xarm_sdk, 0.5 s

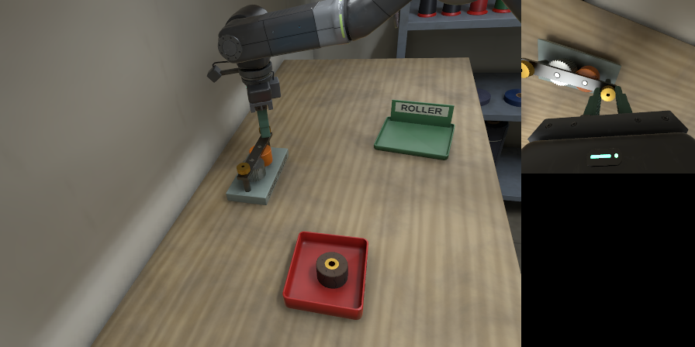R 770 -49 88, 0 0 -100, 42 -91 0, 25. Base. Camera 461 625 526, 36 -71 -61, -93 -35 -14
arm.set_servo_cartesian([770.0, -48.8, 88.3, -180.0, 0.0, 25.1])
arm.set_gripper_position(196)
base.move(0.0, 0.0, 0.0)

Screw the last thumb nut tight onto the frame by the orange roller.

arm.set_servo_cartesian([770.1, -49.0, 88.4, -179.9, 0.0, 19.1])
arm.set_gripper_position(274)
